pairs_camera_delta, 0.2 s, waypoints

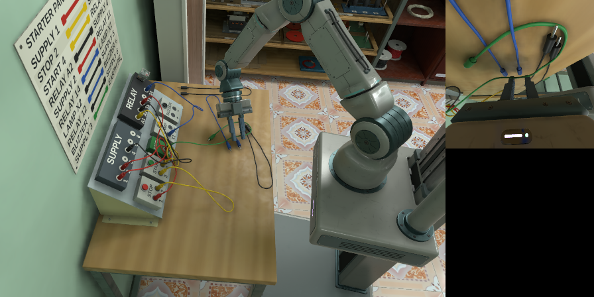R 53 -40 1151, 16 98 13, 96 -19 22, 21. Base. Camera 1692, 6 -64 -77

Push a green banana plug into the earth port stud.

position x=+0 y=-4 z=-5 rotation rx=-0.1 ry=+0.0 rz=+0.0 | base forward=+0 left=+0 turn_left=+0.0
